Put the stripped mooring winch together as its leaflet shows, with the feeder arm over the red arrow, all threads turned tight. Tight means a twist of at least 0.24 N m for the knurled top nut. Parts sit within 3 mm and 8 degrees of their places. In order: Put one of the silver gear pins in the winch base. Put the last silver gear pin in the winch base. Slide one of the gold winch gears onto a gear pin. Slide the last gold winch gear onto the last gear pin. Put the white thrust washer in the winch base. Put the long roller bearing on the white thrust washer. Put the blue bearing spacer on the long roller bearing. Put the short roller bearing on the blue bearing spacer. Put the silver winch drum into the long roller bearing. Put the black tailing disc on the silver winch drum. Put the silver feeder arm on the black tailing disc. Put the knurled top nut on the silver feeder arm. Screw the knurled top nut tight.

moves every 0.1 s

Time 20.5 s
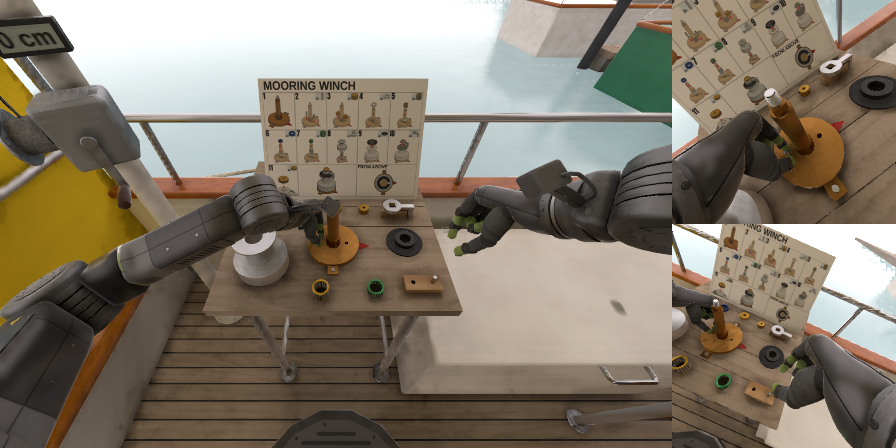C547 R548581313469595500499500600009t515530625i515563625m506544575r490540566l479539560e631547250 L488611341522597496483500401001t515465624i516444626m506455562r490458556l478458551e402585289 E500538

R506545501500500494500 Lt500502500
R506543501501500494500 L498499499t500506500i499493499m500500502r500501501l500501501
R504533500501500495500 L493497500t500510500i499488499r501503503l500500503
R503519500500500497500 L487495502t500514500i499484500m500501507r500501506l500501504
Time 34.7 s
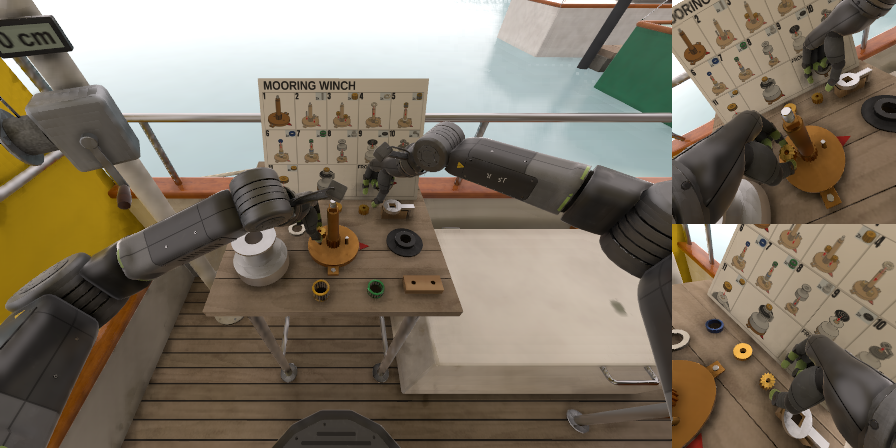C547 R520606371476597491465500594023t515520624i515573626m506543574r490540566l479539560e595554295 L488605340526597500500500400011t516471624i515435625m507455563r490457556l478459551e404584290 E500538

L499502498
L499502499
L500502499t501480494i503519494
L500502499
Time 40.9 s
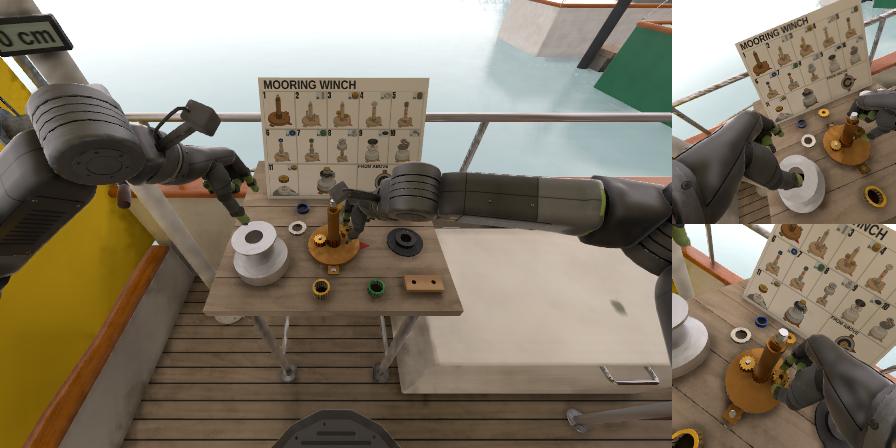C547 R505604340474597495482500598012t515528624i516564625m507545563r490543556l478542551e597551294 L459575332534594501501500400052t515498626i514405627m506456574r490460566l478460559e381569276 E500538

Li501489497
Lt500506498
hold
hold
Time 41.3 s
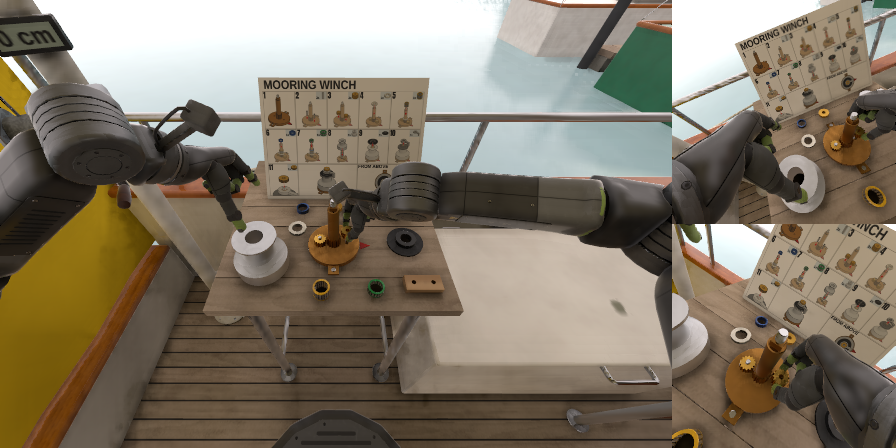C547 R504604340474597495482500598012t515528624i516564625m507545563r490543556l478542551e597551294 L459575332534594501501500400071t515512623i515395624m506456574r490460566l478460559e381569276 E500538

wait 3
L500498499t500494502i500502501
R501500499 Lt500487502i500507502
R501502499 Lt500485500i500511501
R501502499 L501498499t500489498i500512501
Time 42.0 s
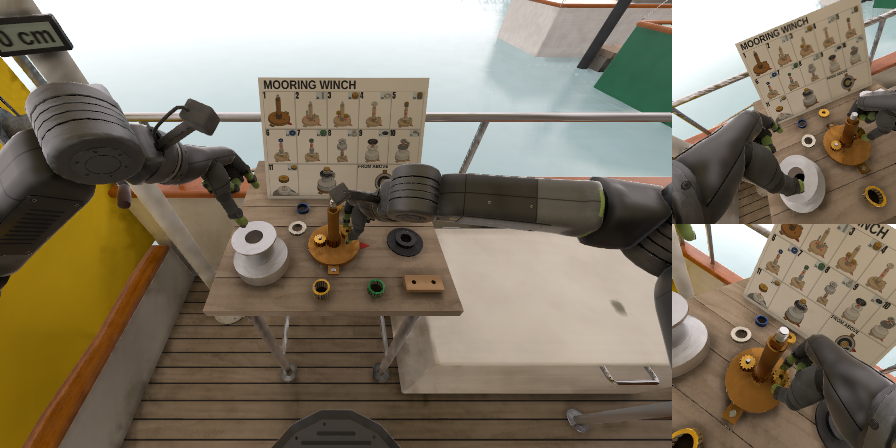C547 R505605340474597495482500598012t515528624i516564625m507545563r490543556l478542551e597552294 L458575332534594501501500400052t515498624i515405626m506456574r490460566l478460559e381569276 E500538

R500502499 Lt500492493i500511495
R500502499 Lt500490487i500511488
R500502499 Lt501490486i501511485
R501501499e499498500 Lt500492498i500507498m500500499r500500499
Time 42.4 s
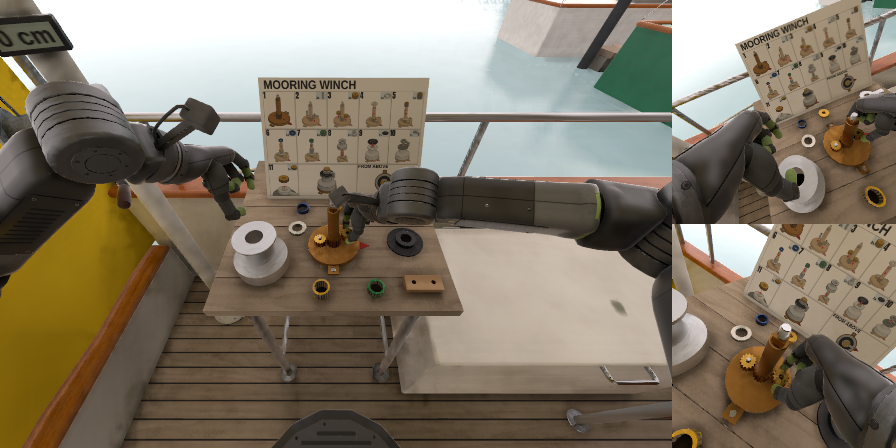C547 R504606340474597495482500598012t515528624i516564625m507545563r490543556l478542551e597553294 L458575332534594501501500400034t516487612i516419614m506456574r490460566l478460559e381569276 E500538

R501502499 Lt500500498i500499499m500500499r500500501
R501502499 Lt498500496i500501495m501500500
R500503499 L500499499t500501494m500500501r500500501
R500503499 Li500501495
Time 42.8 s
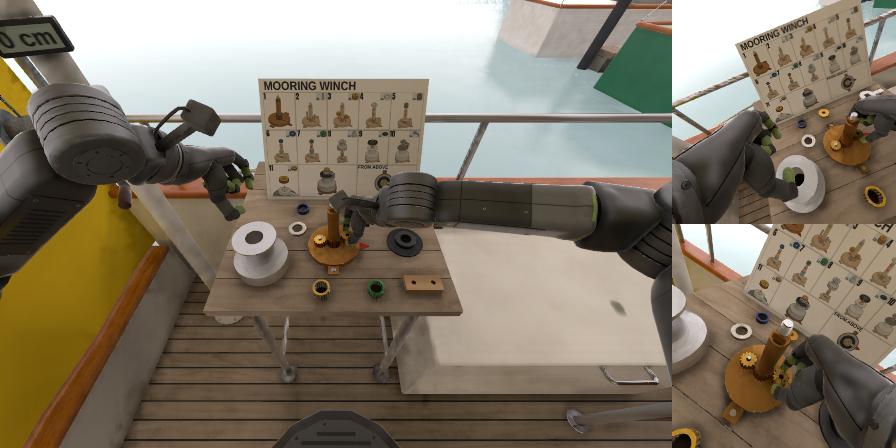C547 R505608340474597495482500598012t515528624i516564625m507545563r490543556l478542551e597553294 L458575332534594501501500400031t515485608i516422609m507456574r490460566l478460559e381569276 E500538

R500504499 Lt501500499
R501505499
R501504499
R501503499
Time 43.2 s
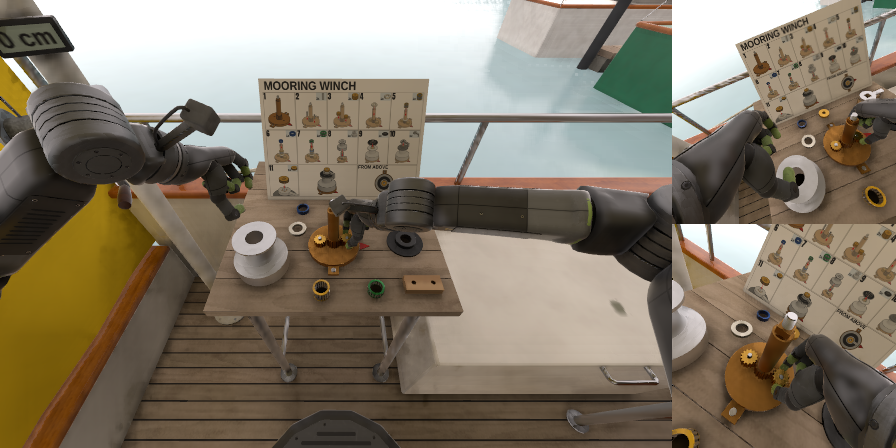C547 R505610340474597495482500598012t515528624i516564625m507545563r490543556l478542551e597554294 L458575332534594501501500400031t515485607i516421608m506456575r490460566l478460559e381569276 E500538

R501502500
hold
hold
R500499499
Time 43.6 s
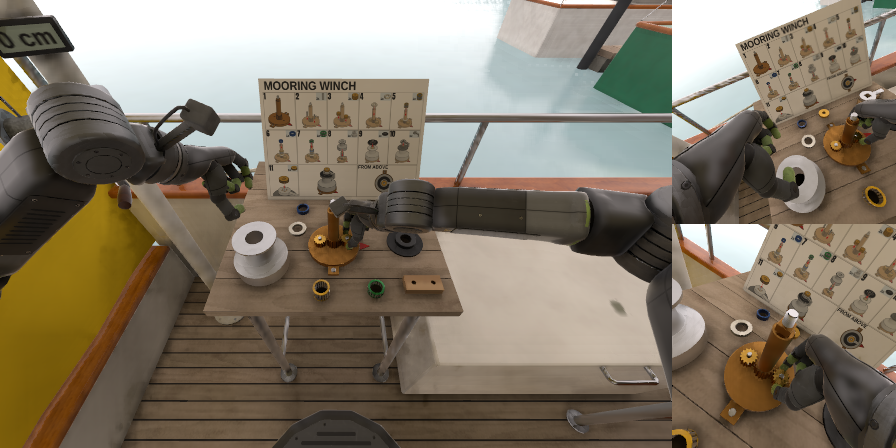C547 R505611340474597495482500598012t515528624i516564625m507545563r490543556l478542551e597555294 L458575332534594501501500400031t516485607i516421608m506456575r490460566l478460559e381569276 E500538

hold
hold
hold
Rt501509498i501491498 L500499506500503499500
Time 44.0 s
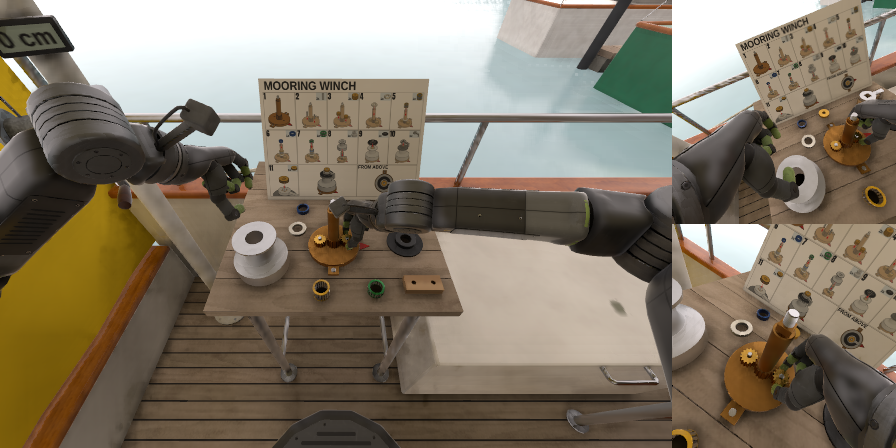C547 R505611340474597495482500598012t515528624i516564625m507545563r490543556l478542551e597555294 L458575332534594500500500400031t516485607i516421608m506456575r490460566l478460559e381569276 E500538

R501500499t500502500i500498500 L499499514499505499500
Rt500499500i500501500 L499501525499509498500
R501499499t500498500i500501500 L499504534499513497500
R505495500t500498500i500502500 L501511536499516496500
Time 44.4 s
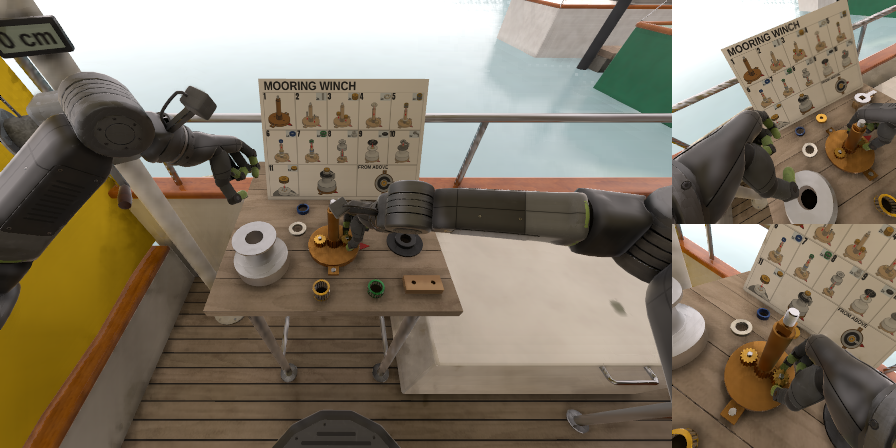C547 R505612340474597495482500598015t515526624i515566626m507545563r490543556l478542551e597555294 L458576342536593494488499401031t516485607i516421608m506456575r490460566l478460559e383571279 E500538

R509490500t500498500i500502500 L505518533499517495500
R512486497t500494500i500507500m500499503r500499502l500499502 L509526525499517495500
R510483490500502501500t500492500i500510500m500499506r500497503l500499503 L513533518499518496500
R500485479500504503500r500498506l501498506 L516540510500518496500
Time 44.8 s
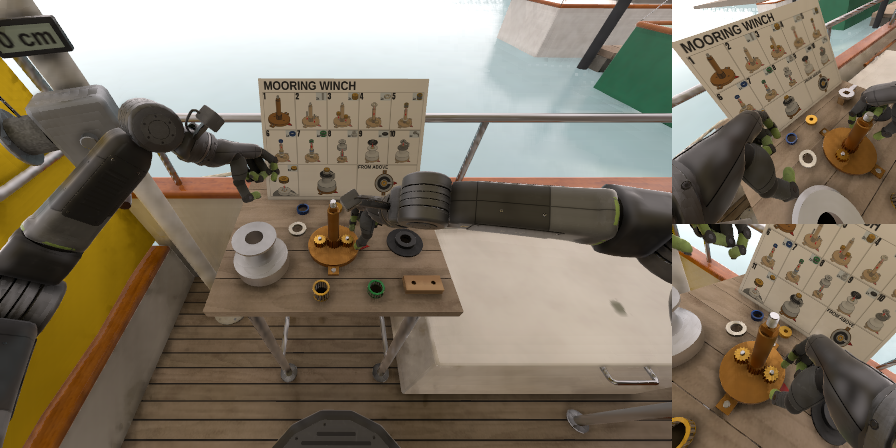C547 R509606338473596496484500599025t515519624i515575626m507544567r490540559l478541553e601552291 L462589354539590480459498409031t516485607i516421608m506456575r490460566l478460559e390577283 E500538

R488488467500505504500m500500506r500499504l500499504 L519545505499517495500
R480493458499506505500m499500506r500500503 L519545502499516496500
R478497455499507506500r500500502l500500502 L517540501500515497500
R478499455499507506500m500500503r500500502e484505511 L513530500500511497500
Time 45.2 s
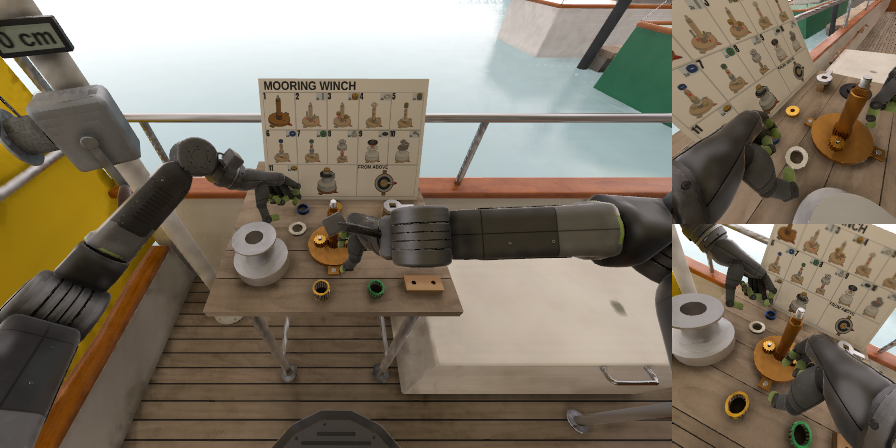C547 R500603321465594498494500600029t515517624i515577626m506544573r490540563l478540557e599554293 L470607355539587470439499421031t516485607i516421608m506456575r490460566l478460559e398586285 E500538

R481499460499506505500r500500502 L508518500500506498500e508506503
R485499470500504503500r500500502l500500501 L504508499500503499500
R491499480500502502500r500500502 L501501499
R496500491l501500501
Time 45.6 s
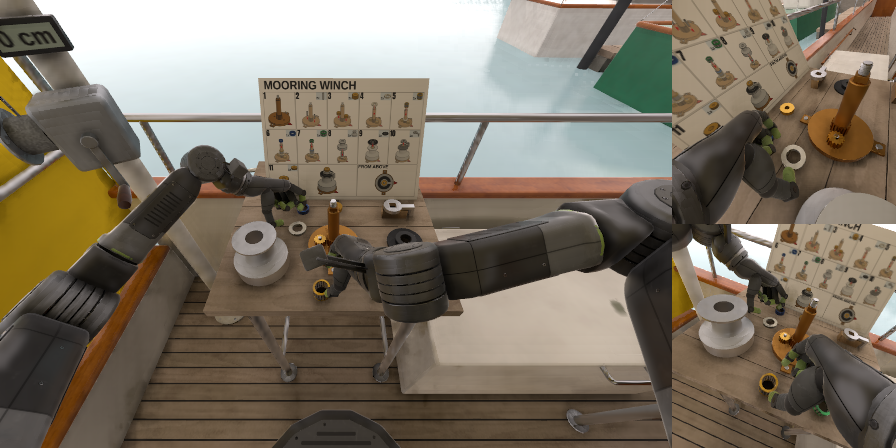C547 R495603310461592500499499600029t515517624i515577626m506544574r490540565l478540558e592555297 L471610355539586468436500423031t516485607i516421608m506456575r490460566l478460559e400587286 E500538

R499499497
hold
Rl500499501
L501499499
L503504497
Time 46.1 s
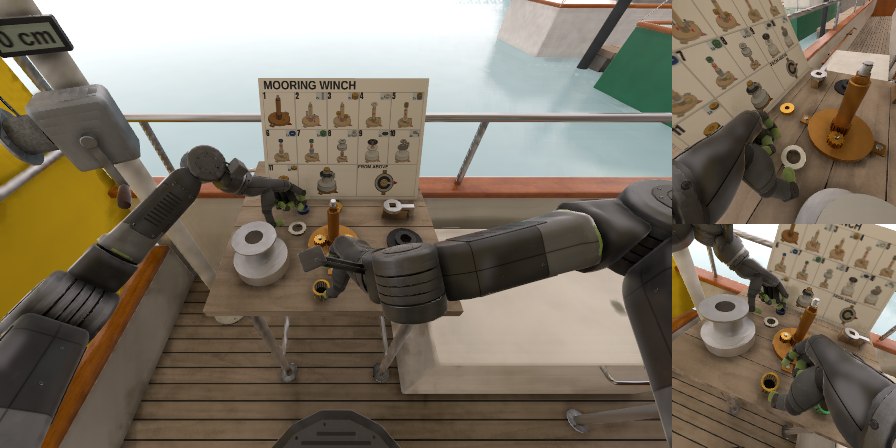C547 R494603310461592500499500600029t515517624i515577626m506544574r490540566l479539560e592555297 L471610355539587468436500423031t516485607i516421608m506456575r490460566l478460559e400587286 E500538

L506509495
L507513494
L506514495
L503513497
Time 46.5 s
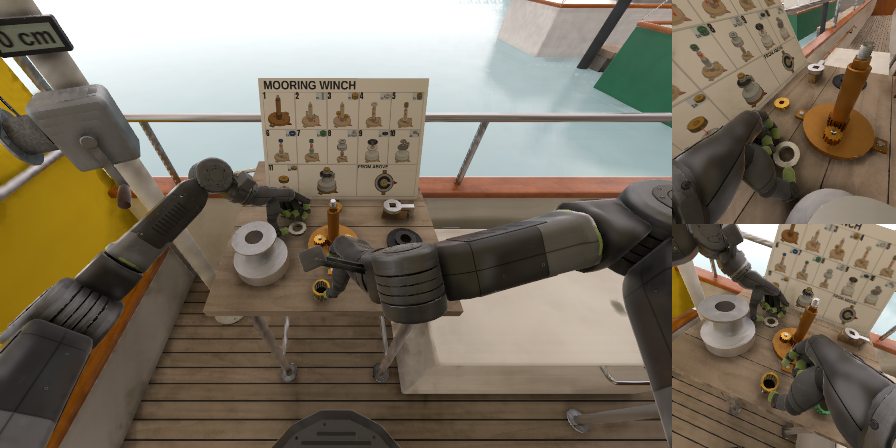C547 R494603310461592500499500600029t515517624i515577626m506544574r490540566l479539560e592555297 L473616353539587468436500423031t516485607i516421608m506456575r490460566l478460559e400590284 E500538

L501509499
L501505499
hold
hold
Lt500498499i500503499
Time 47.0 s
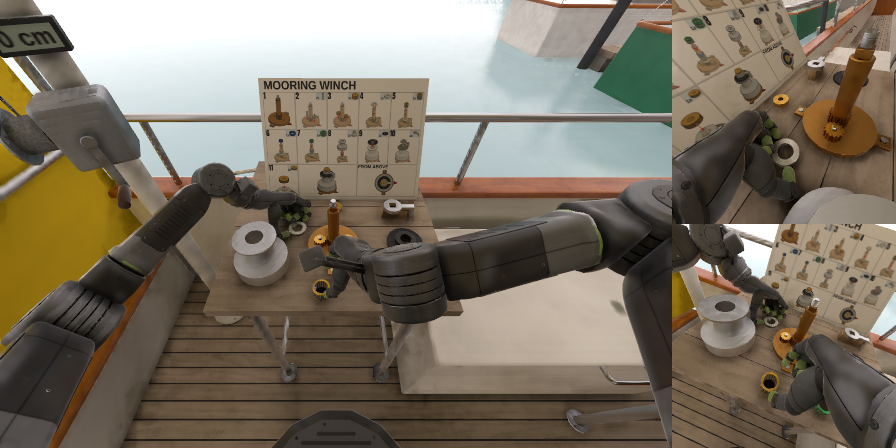C547 R495603310461592500499500600029t515517624i515577626m506544574r490540566l479539560e592555297 L474619353539587468436500423030t516484607i516421608m506456575r490460566l478460559e401592284 E500538

L501499499t501496499i501505499
Li501505500
Lt501495500i501505501
Lt500501500i500500501
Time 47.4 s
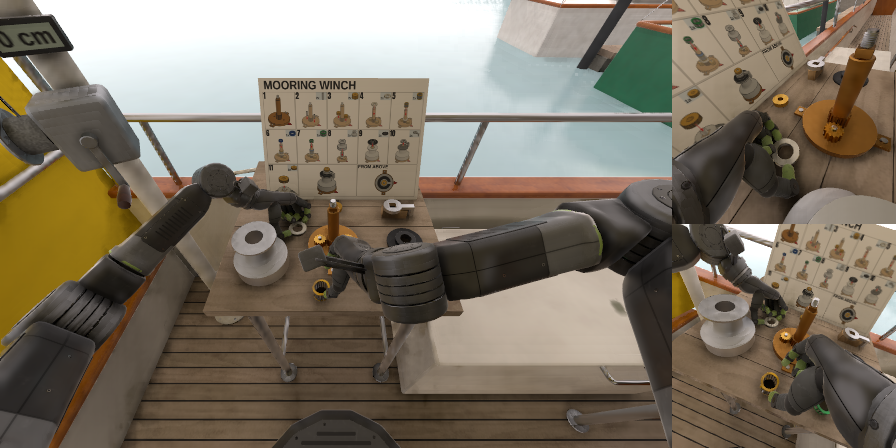C547 R495603310461592500499500600029t515517624i515577626m506544574r490540566l479539560e592555297 L474619353539587468436500423025t516481606i517426608m506456575r490460566l478460559e401592284 E500538

Lt500491498i501508497m500500498r500500498l501500499
Lt501482495i503517492m500500497r500500497l501500498
L500498499t502476492i504522489m500500497r500500497l501500497
L501492498m500500497r500500497
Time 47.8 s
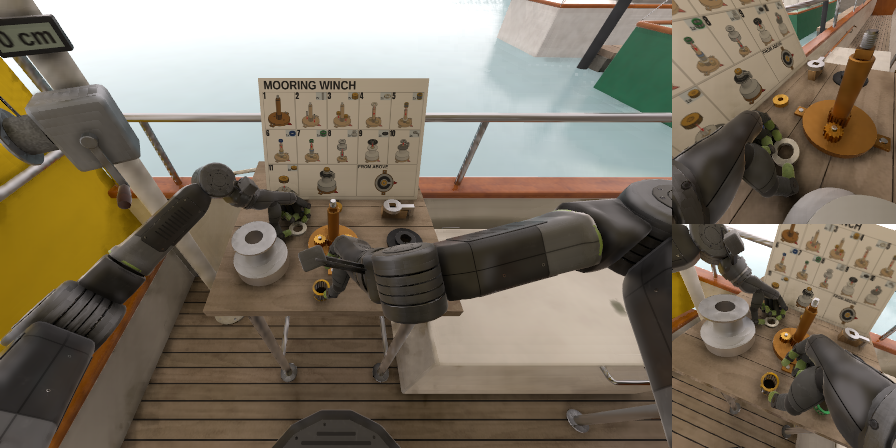C547 R495603310461592500499500600029t515517624i515577626m506544574r490540566l479539560e592555297 L474618353539586468436500423023t516479607i517427607m506456572r490460564l479460557e401592284 E500538

L502483498500499500500t502476491m500500497r500500497l500500498
L506469496500494500500t502478491i504521490m500500497r500500497l500500498
L511457492500489500500t502480492i503519492m500500497r500500497l500500498
L514449489500485500500t502482493i503518493m500500497r500500497l500499498
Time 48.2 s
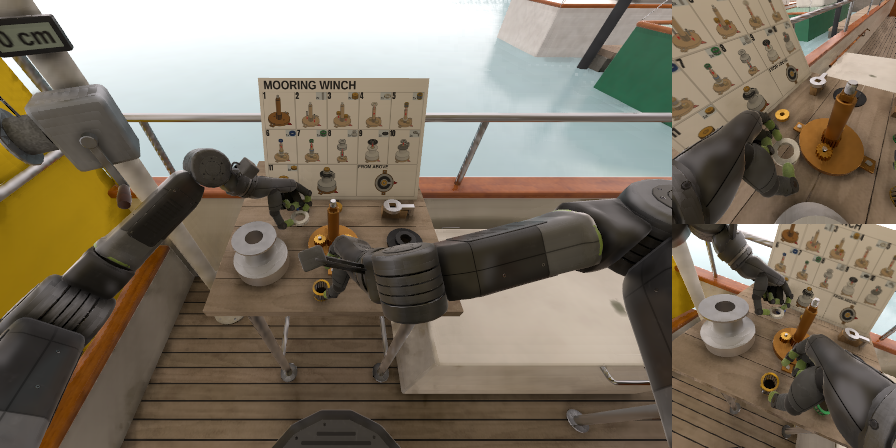C547 R495603310461592500499500600029t515517624i515577626m506544574r490540566l479539560e592555297 L476607351541586471443500418023t517479607i517427608m506456568r490460560l479460555e399588284 E500538

L516446488500484500500t501483493i502517493m500500497l500499498
L517447489500483500500i503516493m500500497r500499498l500499498
L520451488500483500500t500485494i502516494m500500497r500499498l500499498
L525463484500484500500i502515494m500499498e508482513
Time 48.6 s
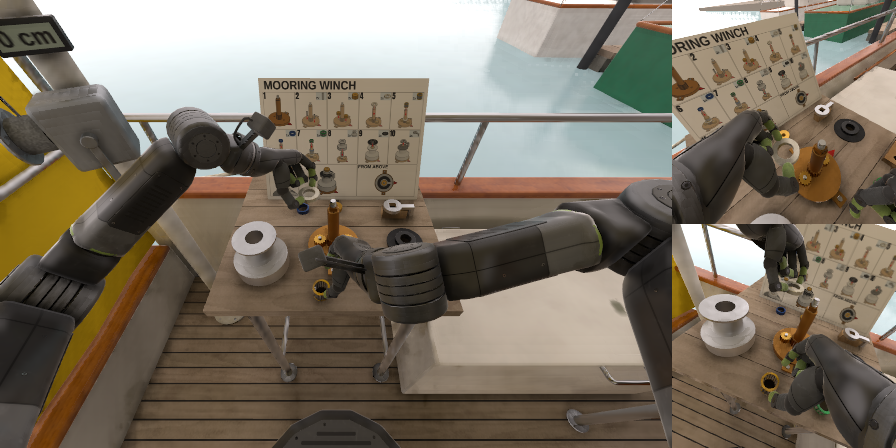C547 R494603310461592500499500600029t515517624i515577626m506544574r490540566l479539560e592555297 L485583346547587484467501405023t517479607i516427608m506456564r490459557l478459552e398580288 E500538

L530477481500486500500m500499498r500499499e512487513
L529492482500489500500t501486495
L524503486499491500500r500499499
L514511491r499499499
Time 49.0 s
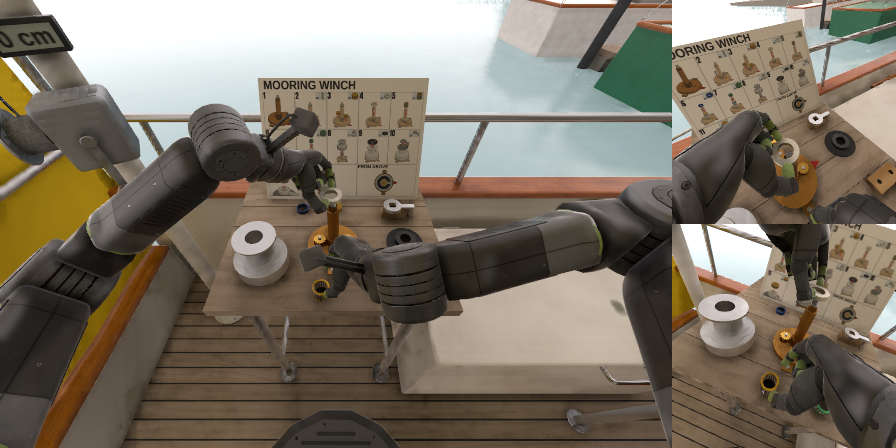C547 R494603310461592500499500600029t515517624i515577626m506544574r490540566l479539560e591555297 L496581340549587491483500402023t517479607i516427608m506455562r490458556l478458551e403578292 E500538

L505513496
L500509498500500500500
hold
L500499499
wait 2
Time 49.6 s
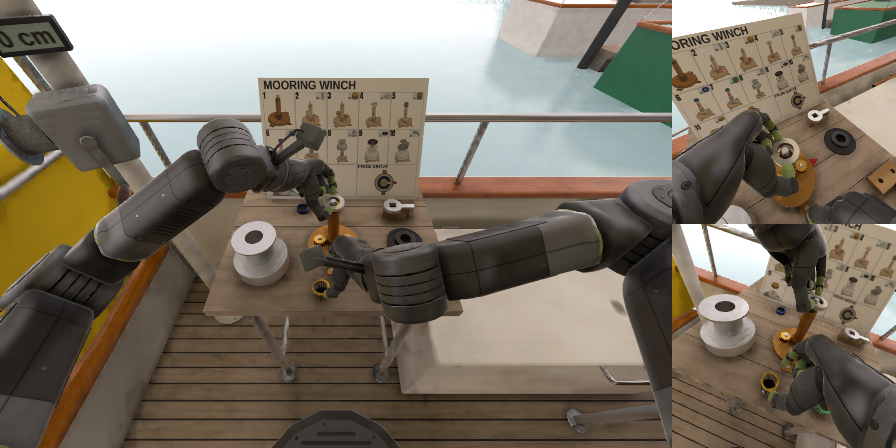C547 R494603310461592500499500600029t515517624i515577626m506544574r490540566l479539560e592555297 L496585340549587491483500401023t517479607i516427608m506455562r490458556l478458551e404580292 E500538

L500501499
L500503500
L500504500
L500504499
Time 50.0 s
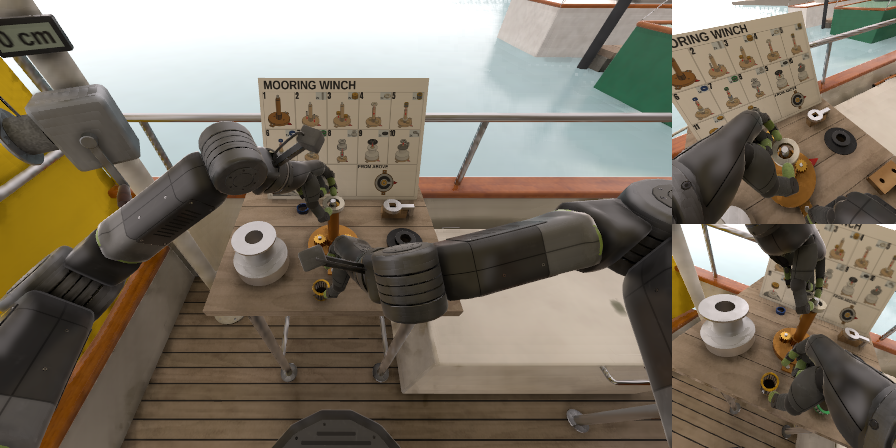C547 R494603310461592500499500600029t515517624i515577626m506544574r490540566l479539560e592555297 L496586340549587491483500402023t517479607i516427608m506455562r490458556l478458551e403581291 E500538

L500504499
L500504499
L500504499
L500503499
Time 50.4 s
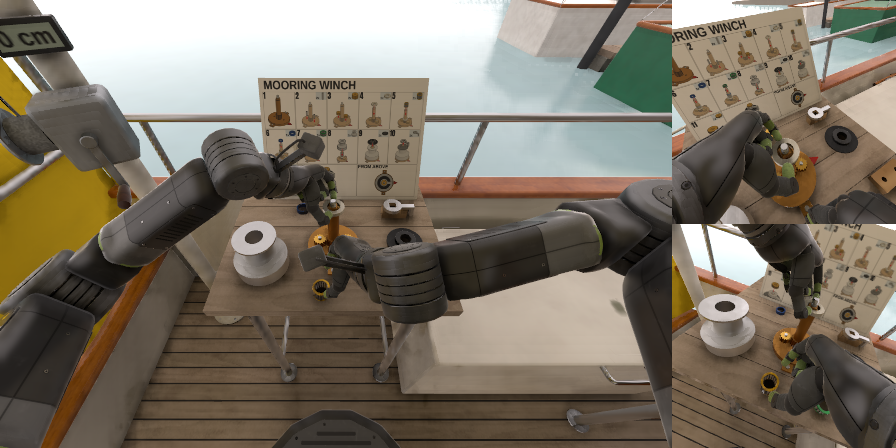C547 R494603310461592500499500600029t515517624i515577626m506544574r490540566l479539560e592555297 L496588340549587491483500401023t517479607i516427608m506455562r490458556l478458551e403582291 E500538

L500503499
L500502499
hold
hold
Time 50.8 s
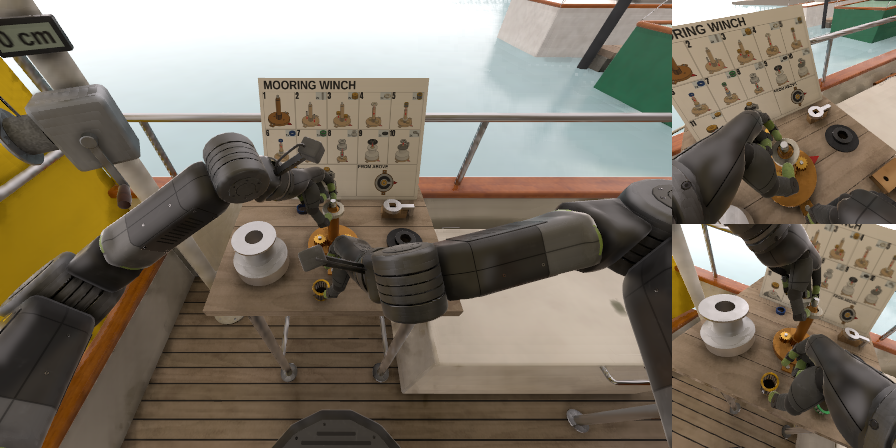C547 R494603310461592500499500600029t515517624i515577626m506544574r490540566l479539560e592555297 L496589340549587491483500401023t517479607i516427608m506455562r490458556l478458551e403582290 E500538

L500506499
L500514499
L500524499
L500531499
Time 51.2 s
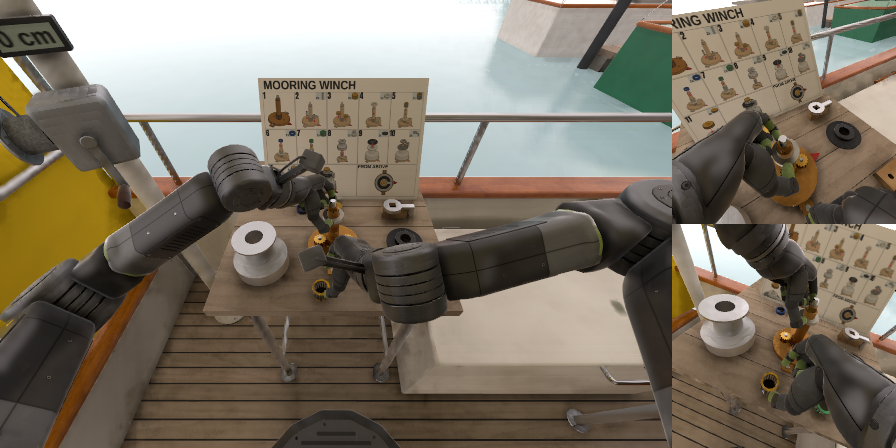C547 R494603310461592500499500600029t515517624i515577626m506544574r490540566l479539560e592555297 L496594340549587491483500401023t517479607i516427608m506455562r490458556l478458551e402586288 E500538

L500534499
L500530499
L500521499
L500512499
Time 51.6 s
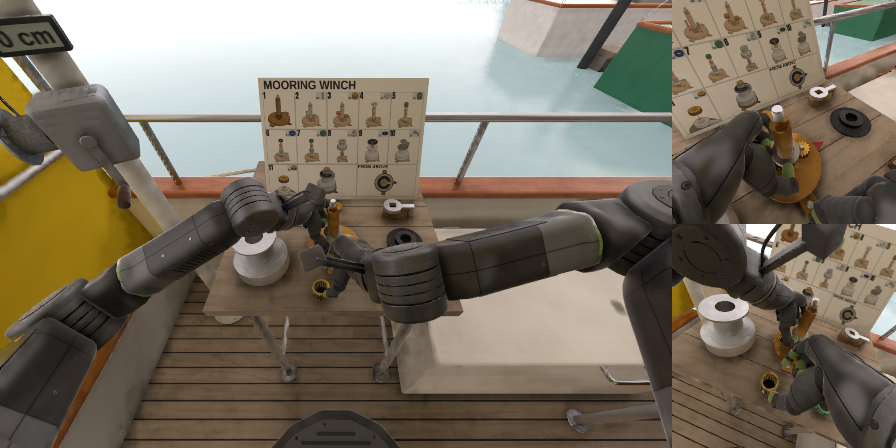C547 R494603310461592500499500600029t515517624i515577626m506544574r490540566l479539560e592555297 L496608340549587491483500402023t517479607i516427608m506455562r490458556l478458551e402592284 E500538

hold
hold
L500499499
hold
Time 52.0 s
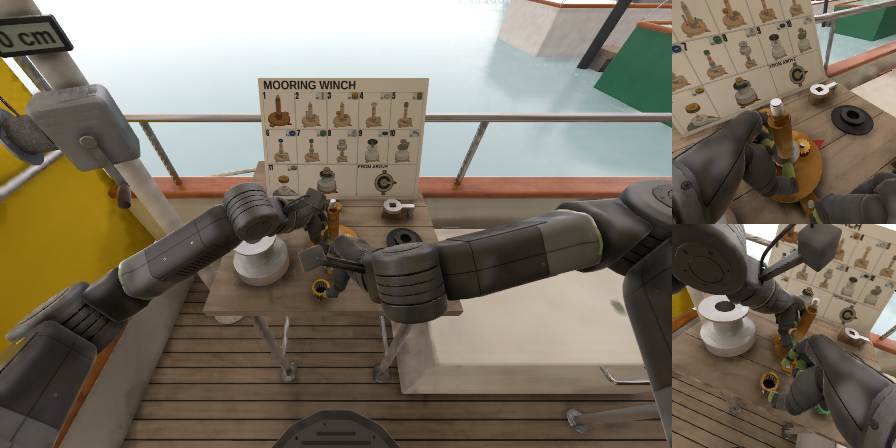C547 R494603310461592500499500600029t515517624i515577626m506544574r490540566l479539560e592555297 L496609340549587491483500401023t517479607i516427608m506455562r490458556l478458551e402593284 E500538

R500500499
R498503499
R496507499
R494513499
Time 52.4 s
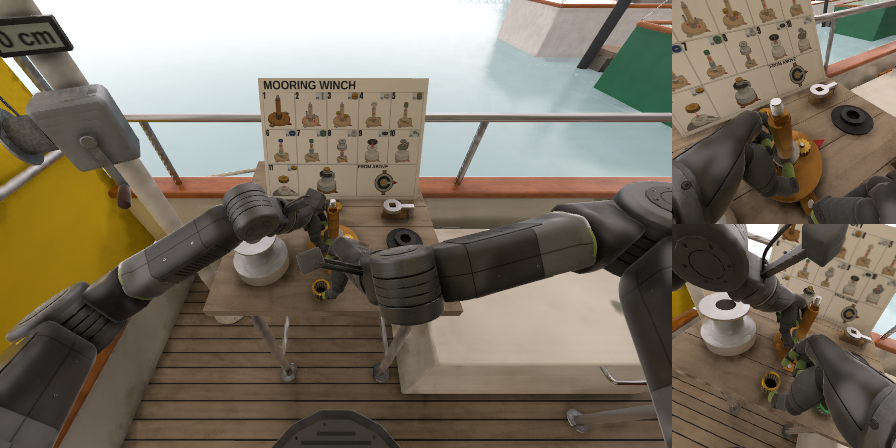C547 R494605310461592500499500600029t515517624i515577626m506544574r490540566l479539560e591557298 L496609340549587491483500401023t517479607i516427608m506455562r490458556l478458551e402593284 E500538

R493516499
R494515499
R496510499
R499505499
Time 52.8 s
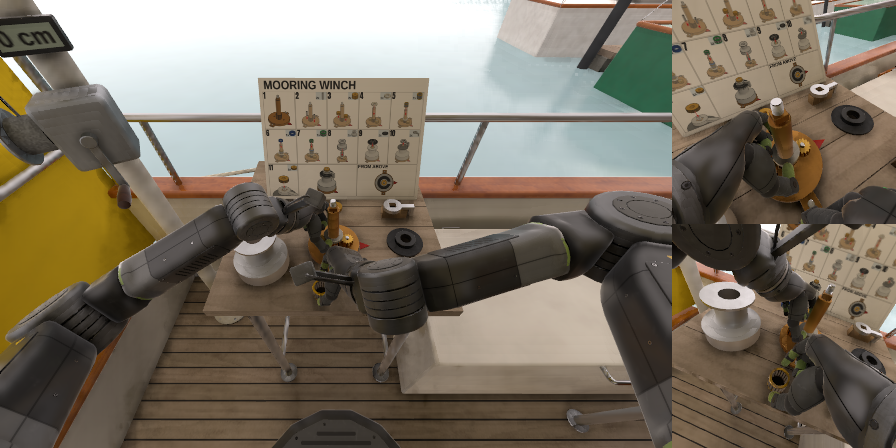C547 R491611310461592500499500600029t515517624i515577626m506544574r490540566l479539560e588561299 L496609340549587491483500401023t517479607i516427608m506455562r490458556l478458551e402593284 E500538

hold
hold
hold
R500499500t500505500i500493500 Lt500493498i501508498
L501500500t499500500i500501500
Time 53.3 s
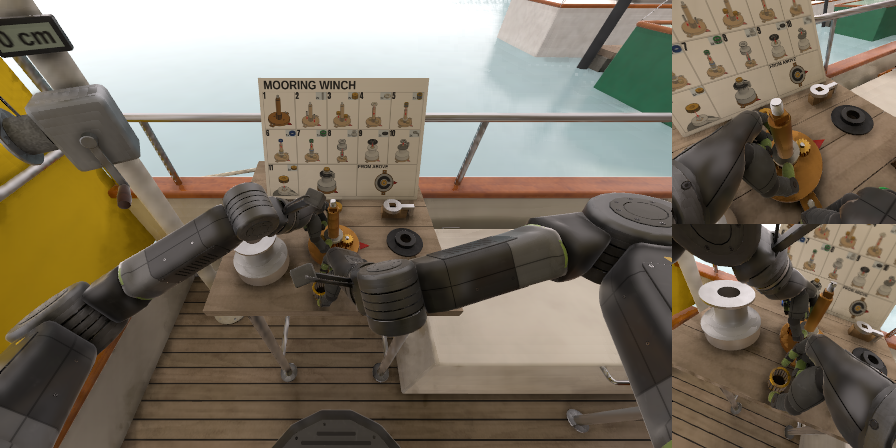C547 R491612310461592500499500600027t515518624i515576626m506544574r490540566l479539560e588561299 L496609340549587491483500401023t517480607i516427608m506455562r490458556l478458551e402593284 E500538

R500500499t500505500i500493500 Lt500501500i500499500
Rt500504500i500494499 L499499499t500502500i500498500
Rt500504500 L495495500t499502500i500498500e494495500
R500497500t500501500i500498500 L489489500t499503500i500497500e490491499
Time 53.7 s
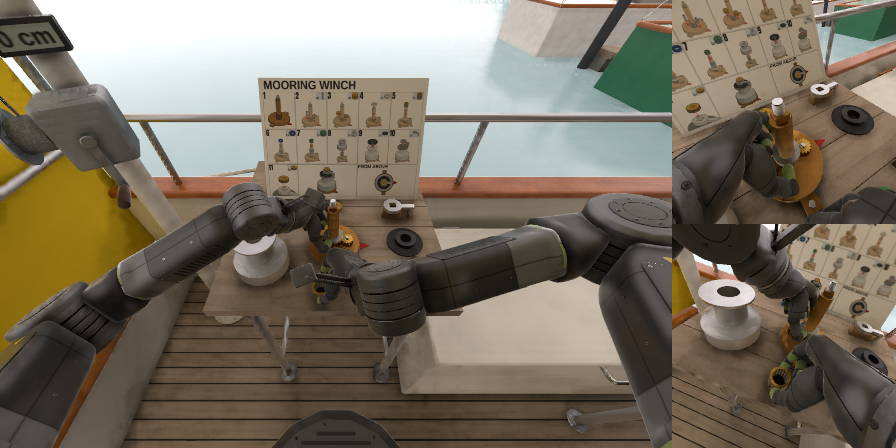C547 R491612310461592500499500600019t515522625i515568625m507544574r490540566l479539560e588562299 L495609340549587491483500401027t516482607i516425608m506455562r490458556l478458551e401592284 E500538

R500491500t500511497i501489497m500500499r500500499l500500499 L478479499500498501500t499505501i499496501m500501504r500500503l500501501e484486497
R500483501t502521494i503478493m500500497r500500497l501500497 L468470497501497503500t500504501m500501506r500501504l501502505
R502471509500501500500t502525492i504474491 L462464492501496505500t500502501m500500506r501503505l500501504
R504460518t502523493i503477492m500500497r500500497l501501497 L461461489500494506500m500500506r500501505l500501503
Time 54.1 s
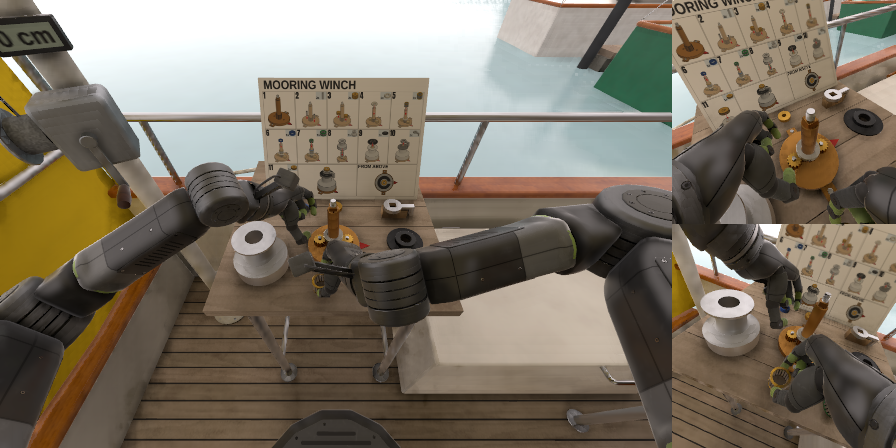C547 R491605312461592500499500600016t515524624i516567625m507544572r490540564l479539557e588557299 L483598339546589494487500401032t516486608i516421609m506456568r490459560l478460555e393585282 E500538

R505454524i503477492m500500497r500500497l501500497 L461461488500494506500m500500506r500500504l500500502
R506451527t502522494i503478493m500500497r500500497l500500498 L462461488500494506500r500499503
R506449529t502520495i504480494m500500497r500500497l500500498 L463463488500494507500r500500502l501500502
R506451529t501518495i503481494m500500497r500500497l500500498 L466466489500495506500r500500502
